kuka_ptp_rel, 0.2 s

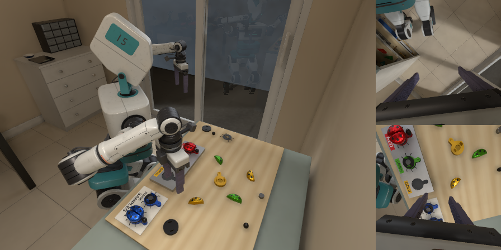R joints 69 141 -40 115 -56 113 -20, 101 -511 98, 1 2 -100, 16 -99 -1, 68. L joints 126 40 -99 93 -62 102 -126, 440 200 89, 0 0 -100, 0 100 0, 128. Torso joints 104. Base. Camera -49 -956 672, 34 74 -58, 91 -42 -1

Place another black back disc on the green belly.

R: PTP_REL {A1 0.84, A2 1.10, A3 -5.15, A4 -7.45, A5 -5.75, A6 0.35, A7 -2.79}
